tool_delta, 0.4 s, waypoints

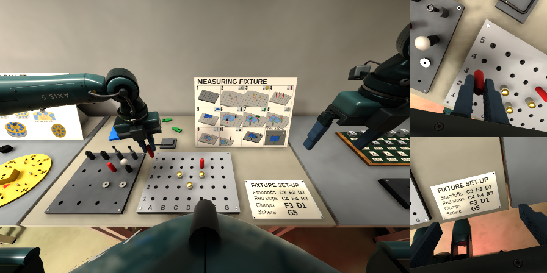R 306 236 221, 0 100 0, 100 0 0, 110. L -184 338 297, 0 100 0, 97 0 26, 15. Base. Head 0 44. Camera 478, 0 69 72, 100 0 0

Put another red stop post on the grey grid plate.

R500500500 L481580539499500500485
